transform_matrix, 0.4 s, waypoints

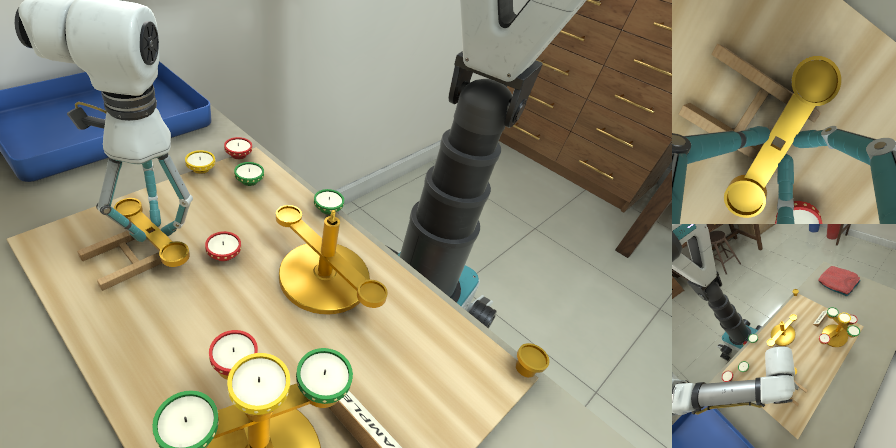R 583 -257 45, 0 0 -100, -99 11 0, 21, tips 0 -21 199, 12 9 198, -12 9 198. Base. Camera 876 246 572, -63 -39 -67, -61 79 11
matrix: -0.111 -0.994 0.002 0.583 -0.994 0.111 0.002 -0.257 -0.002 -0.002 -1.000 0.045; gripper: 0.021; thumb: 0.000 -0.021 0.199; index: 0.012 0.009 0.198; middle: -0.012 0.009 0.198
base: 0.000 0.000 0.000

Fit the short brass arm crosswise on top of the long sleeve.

matrix: 0.242 -0.970 0.002 0.561 -0.970 -0.241 0.013 -0.216 -0.012 -0.005 -1.000 0.102; gripper: 0.005; thumb: 0.000 -0.009 0.196; index: 0.005 0.003 0.195; middle: -0.005 0.003 0.195
